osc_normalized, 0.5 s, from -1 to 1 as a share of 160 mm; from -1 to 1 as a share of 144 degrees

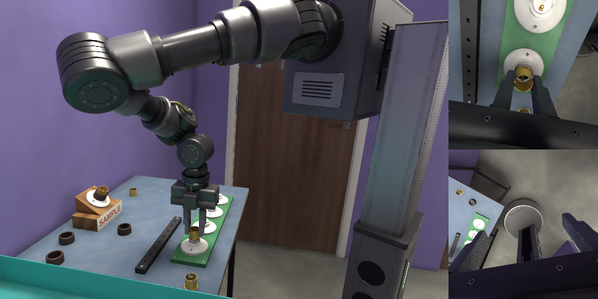R 453 -239 485, 0 0 -100, -26 -97 0, 110. L 240 358 64, 0 0 -100, -85 -52 0, 25. Camera -242 795 453, 65 -72 -26, -74 -68 4

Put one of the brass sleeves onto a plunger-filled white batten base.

[0.000, 0.000, 0.000, 0.000, 0.000, 0.000, -1.00, 0.002, -0.002, -0.050, 0.000, 0.000, 0.000, 1.00]
